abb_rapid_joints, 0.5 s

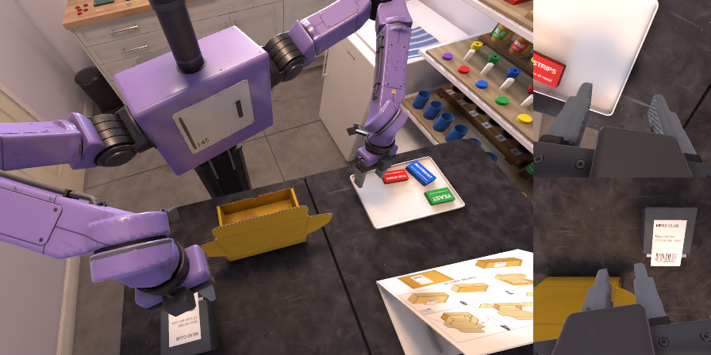R joints 159 41 36 112 -30 -85 79, 471 -220 295, 17 -2 -98, -16 -99 0, 28. L joints 159 67 9 130 -68 -68 57, 418 310 109, 17 -3 -98, -15 -99 1, 65. Torso joints 839. Base. Camera 591 -117 760, -46 23 -85, 55 83 -7
T_ROB_R: MoveAbsJ [158.6,40.8,35.9,112.2,-29.6,-85.1,78.5], vmax, fine, tool0;
T_ROB_R: g_MoveTo 27.5;
T_ROB_L: MoveAbsJ [158.7,66.5,9.5,129.5,-68.3,-67.9,57.0], vmax, fine, tool0;
T_ROB_L: g_MoveTo 65.1;
Set_torso [838.5];
Set_base [0.0,0.0,0.0];

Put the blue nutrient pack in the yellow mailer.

T_ROB_R: MoveAbsJ [158.6,40.7,35.9,112.1,-29.7,-85.1,78.5], vmax, fine, tool0;
T_ROB_L: MoveAbsJ [164.6,77.2,1.1,105.7,-63.1,-74.3,33.7], vmax, fine, tool0;
Set_base [0.1,0.0,0.0];
